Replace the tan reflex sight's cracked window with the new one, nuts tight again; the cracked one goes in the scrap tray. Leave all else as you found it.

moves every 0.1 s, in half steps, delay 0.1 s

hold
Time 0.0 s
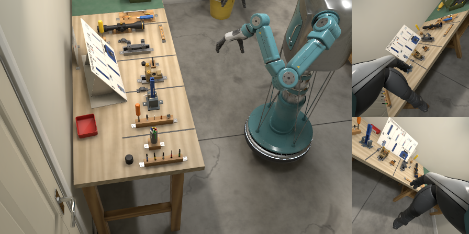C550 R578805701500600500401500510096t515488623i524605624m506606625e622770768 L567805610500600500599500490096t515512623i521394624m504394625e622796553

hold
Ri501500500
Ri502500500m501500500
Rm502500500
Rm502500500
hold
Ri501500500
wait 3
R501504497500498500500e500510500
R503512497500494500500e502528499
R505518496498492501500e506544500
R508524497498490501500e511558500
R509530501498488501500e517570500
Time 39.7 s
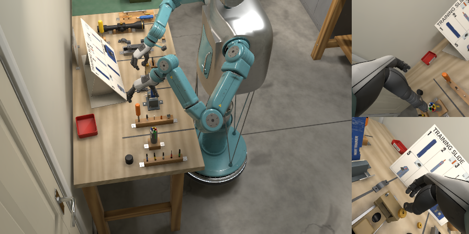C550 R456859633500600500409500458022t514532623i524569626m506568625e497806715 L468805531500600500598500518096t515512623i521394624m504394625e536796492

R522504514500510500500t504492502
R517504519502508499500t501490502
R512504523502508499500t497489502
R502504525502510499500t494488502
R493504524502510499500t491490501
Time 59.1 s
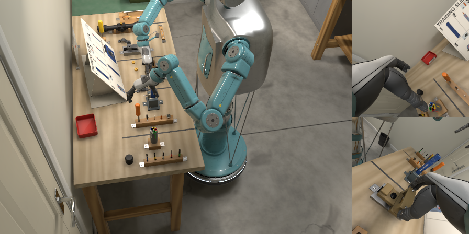C550 R464862631500600500519500402066t515506625i524587625m507587625e489793714 L468805531500600500598500518096t515512623i521394624m504394625e536796492

R500452500t501518499i499491500m499490499
R500446500t501525497i499488499m499487498
R500452500
R500464500t501523498m500489498
R500478500t501519499i499490500m500491499
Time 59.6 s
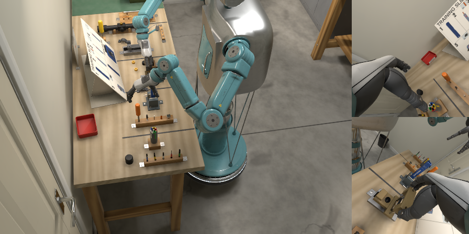C550 R464850631500600500519500402064t515507624i524586625m506586625e488789717 L468805531500600500598500518096t515512623i521394624m504394625e536796492

Rt501514499i500493500m500493499
Rt501511500i500494500m500494499
Rt501510500i500495500m500495499
hold
R494498500t501513499i499494500m500494499
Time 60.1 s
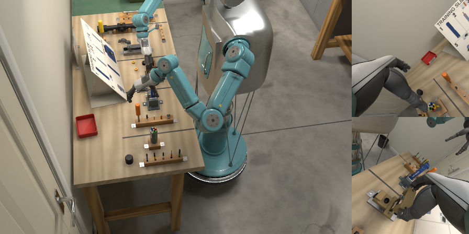C550 R464849631500600500519500402066t515506624i524586625m506586625e488788717 L468805531500600500598500518096t515512623i521394624m504394625e536796492

R478492499497504499500t501517499i499492500m500492499
R454492497496508499500
R420504496498512501500t500515500i500493500m500493499
R401530496500514500500t500513500i500494500e473512454
R410568498500512500500t500512500m500494500e477528447
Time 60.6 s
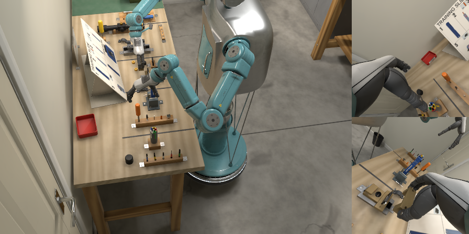C550 R449851630501600498512498401065t515506624i524586625m507586625e485790711 L468805531500600500598500518096t515512623i521394624m504394625e536796492

R435596497501508502500e487544445
R463606498501506502500t501516499i499493500m500492499e498550452
R483592500i499492500
R496564501
R500534500t501514500i500493500m499493499
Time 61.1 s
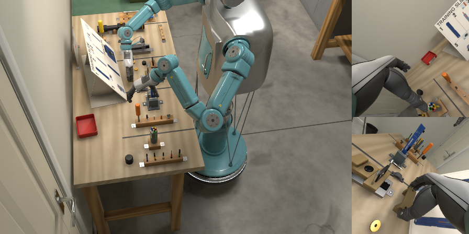C550 R440873630500600498507498400065t515506624i524586625m507586625e484801700 L468805531500600500598500518096t515512623i521394624m504394625e536796492

hold
R500504500t500513500i500494500
Rt500514499i499493500m500493499
Rt501517499i499492500m500492499
Rt500516499i499493500m500493499
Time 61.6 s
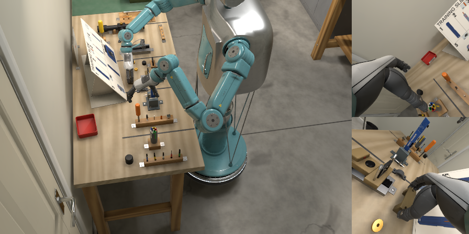C550 R440875630500600498507498400066t515506624i524587625m506587625e484801699 L468805531500600500598500518096t515512623i521394624m504394625e536796492

Rt500506500i500497500m500497500
Rt500499500i501500500m500501500
Rt500498500i500501500m500501500
Rt500498500i500502500m500502500
Rt500498500i500503500m500502500
Rt500496500i500505500m500505500
Rt500494500i500507500m500507500
Rt500496500
hold
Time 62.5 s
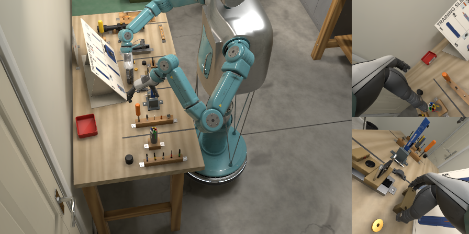C550 R440875630500600498507498400080t515499624i524594625m506593625e484801699 L468805531500600500598500518096t515512623i521394624m504394625e536796492

hold
R500498500
R500496500
R500484500
R500470500
R500462500
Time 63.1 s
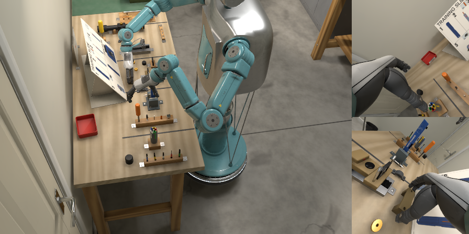C550 R440872630500600498507498400082t515498624i524595625m506595625e484800700 L468805531500600500598500518096t515512623i521394624m504394625e536796492

R500464500
R500476500
R500490500
hold
hold
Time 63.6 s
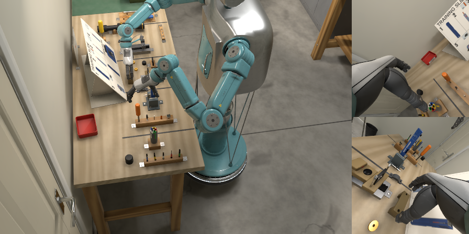C550 R440866630500600498507498400082t515498624i524595625m506595625e483798702 L468805531500600500598500518096t515512623i521394624m504394625e536796492

hold
R504486499500504500500t500505500i500496500m500496500
R508468499500512500500t500511500i500490500m500490500
R518444502500532500500t500512500i500488500m500488500e508460548
R529432503500550500500t500512500i500488500m500488500
R537452502500560500500t500511500i500488500m500488500e525470559
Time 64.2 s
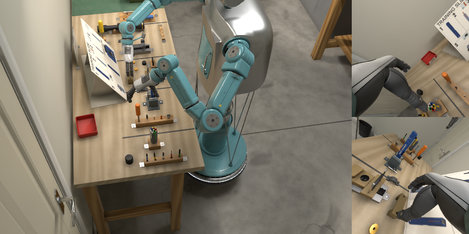C550 R442858630499600499491499400061t515509624i524585625m506585625e485790711 L467805531500600500598500518096t515512623i521394624m504394625e536796492

R542480500498566501500t500511500i500488500m500488500e537514544
R544496499498570501500t500510500i500489500m500488500e547552530
R547498501498580501500t500509500i500495500m500495500e556578514
R549500502498590501500t500502500i500496500m500496500e552584497
R549506502497594503500t500503500
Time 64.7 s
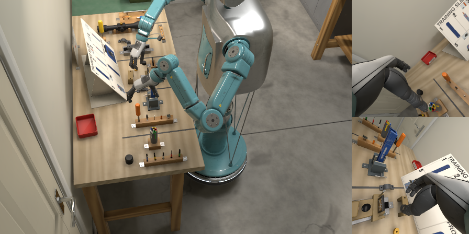C550 R454854631498600499433498425032t515523624i524570625m506570625e497803717 L468805531500600500598500518096t515512623i521394624m504394625e536796492

R547514502497590503500t500505499i499495499m500495499
R539516501497572503500t500501500i500499500m500499500
R528516501499550503500t500501500
R515512499500526500500m500502500
hold
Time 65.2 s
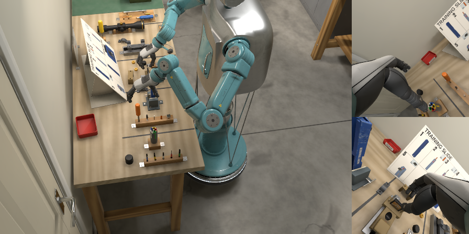C550 R463856631495600498403495477027t515526624i524567625m506567625e502816710 L468805531500600500598500518096t515512623i521394624m504394625e536796492

R500502500
hold
hold
R500520500t500505500i500495500m500496500
R500538500
R502546499t500505500i500494500m500495500
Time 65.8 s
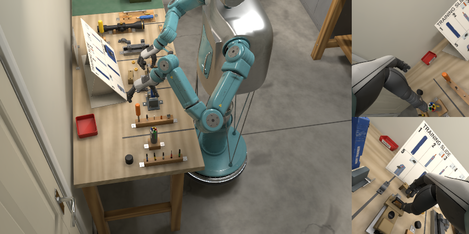C550 R464858631495600499402495481026t515526624i524567626m506568625e503817709 L468805531500600500598500518096t515512623i521394624m504394625e536796492

R502538499t500504500i500494500m500495500
R502524499t500504500i500494500m500495500
R500508500t500504500i500494500m500495500
Rt500504500i500494500m500495500
Rt500504500i500494500m500495500
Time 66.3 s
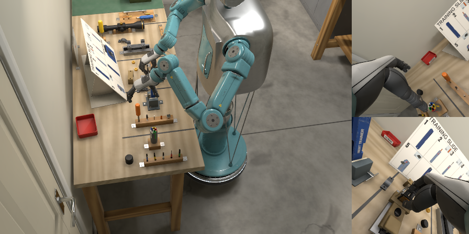C550 R464866631495600499402495481010t515533624i524558626m506560625e506820709 L468805531500600500598500518096t515512623i521394624m504394625e536796492

R500500500t500504500i500494500m500495500
Rt499500500i500499499m500495500
Ri499499499m500495500
Rt500507498i498494498m500499499
Rt501513496i498492498m500498498
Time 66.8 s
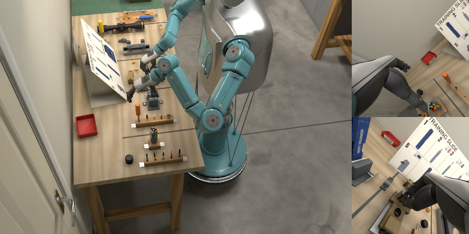C550 R464866631495600499402495481005t515534625i524554626m506553626e506819709 L468805531500600500598500518096t515512623i521394624m504394625e536796492

Rt502517494i498491497m499497497
Rm499495497
Rt501515495
Rt501514496
R500494500e492494501
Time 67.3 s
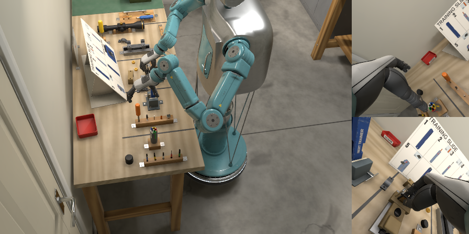C550 R464866631495600499402495481002t515536624i524553626m506554625e506820709 L468805531500600500598500518096t515512623i521394624m504394625e536796492

R500480500
R500456500
R500430500
R496410499501504502500
R489396498501510502500e459478478
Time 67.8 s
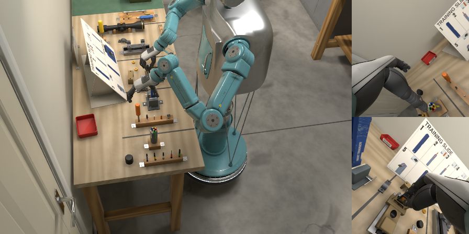C550 R464855631495600499402495481002t515536625i524553626m506554625e501816708 L468805531500600500598500518096t515512623i521394624m504394625e536796492

R480390497501516502500e449476463
R473390495501522504500e445476447
R470400493501526504500e448476442
R474414492501522504500e446458453
R478428493501518504500e432412481
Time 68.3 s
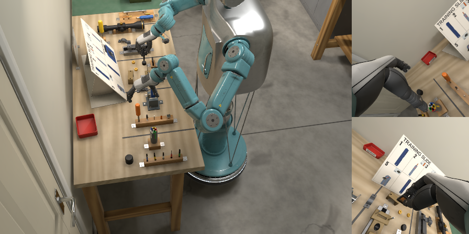C550 R458828630492600500400492498002t515536625i524553626m506554625e488809697 L468805531500600500598500518096t515512623i521394624m504394625e536796492

R482444498501516502500e438396498
R485460501501514502500e456412503
R494478500e480456498
Re494484502
hold
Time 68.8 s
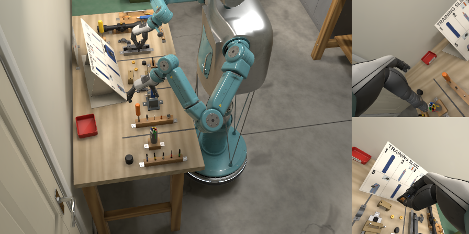C550 R455817629490599502401490509002t515536625i524553626m506554625e478792697 L468805531500600500598500518096t515512623i521394624m504394625e536796492

R498500501
hold
hold
hold
B501502505
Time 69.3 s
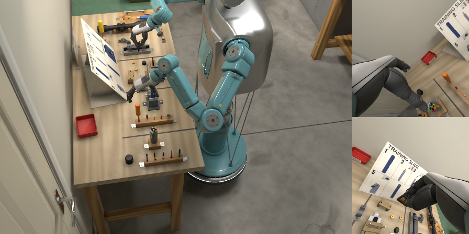C550 R454817629490600501401490509002t515536625i524553626m506554625e478791697 L468805531500600500598500518096t515512623i521394624m504394625e536796492

B502506516
B502510529
B503515540
B504519550
B505522558
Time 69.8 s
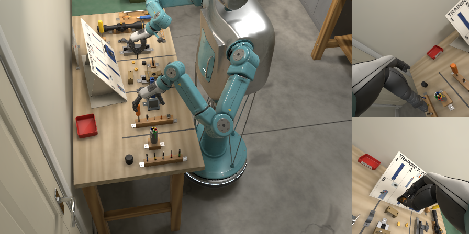C550 R453817613490600500401490499002t515536625i524553626m506554625e472791685 L476805516500600500596500528096t515512623i521394624m504394625e546796486

B505524566
B506526571
B506527575
B505528576
B505528575
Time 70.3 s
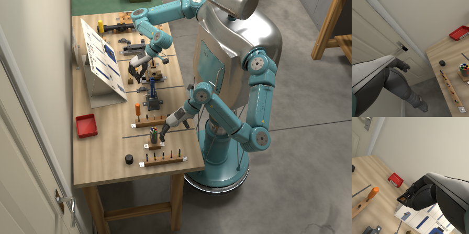C550 R460817564490600498405490470002t515536625i524553626m506554625e456791635 L510805478500600500584500555096t515512623i521394624m504394625e588796469

R503498501498500501500 B505527573
B505525568
B505522561
B505519553
B504516544
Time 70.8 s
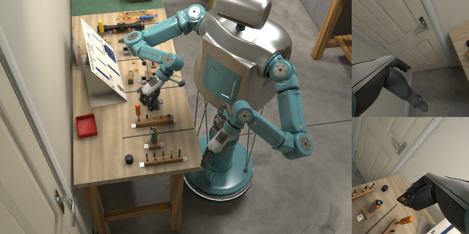C550 R477817525491599495415490448002t515536625i524553626m506554625e455791594 L546805455500600500568500574096t515512623i521394624m504394625e624796465

B503512533
B501507521
Rt503514495 B500503509
hold
hold
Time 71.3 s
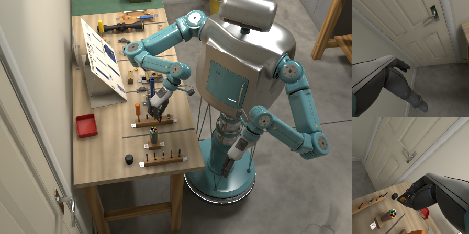C550 R483817516492599494419490442002t515536625i524553626m506554625e457791583 L557805450500600500562500578096t515512623i521394624m504394625e634796465

hold
hold
hold
hold
R484504503500502500500e490488514
R463506511499504503500e482476532
